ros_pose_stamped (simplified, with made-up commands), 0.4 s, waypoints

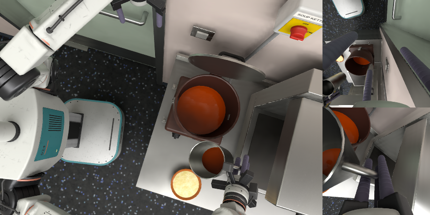R 841 -10 425, 34 65 -68, 15 67 72, 19. L 456 418 524, 0 0 -100, 0 100 0, 116. Camera 552 51 1248, -1 10 -99, 99 11 1
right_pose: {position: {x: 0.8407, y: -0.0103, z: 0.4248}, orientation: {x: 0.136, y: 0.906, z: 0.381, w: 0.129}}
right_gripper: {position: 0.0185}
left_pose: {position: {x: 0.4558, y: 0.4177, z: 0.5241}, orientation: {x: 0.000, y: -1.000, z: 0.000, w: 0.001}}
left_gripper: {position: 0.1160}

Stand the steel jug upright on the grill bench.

right_pose: {position: {x: 0.7629, y: -0.0445, z: 0.3110}, orientation: {x: 0.166, y: 0.912, z: 0.371, w: -0.048}}
right_gripper: {position: 0.0000}
left_pose: {position: {x: 0.4553, y: 0.4172, z: 0.5244}, orientation: {x: 0.000, y: -1.000, z: 0.000, w: 0.000}}
